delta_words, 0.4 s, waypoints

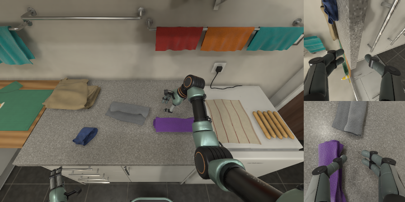R 79 619 477, -46 88 16, 0 -18 98, 34, tips 0 -26 145, 12 25 147, -12 26 147. L -429 711 134, -50 36 79, 0 91 -41, 50, tips 0 34 145, 12 -33 147, -12 -33 147. Base. Head 0 50. Camera 868, 0 77 64, 100 0 0

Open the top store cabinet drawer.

R right 0 tipaway 0t500500500i500500500m500500500 L left 6 down 113 away 1 tipaway 10 cw 1 tipright 1 open 1t500500500i500500500m500500500 B500500500 E500499
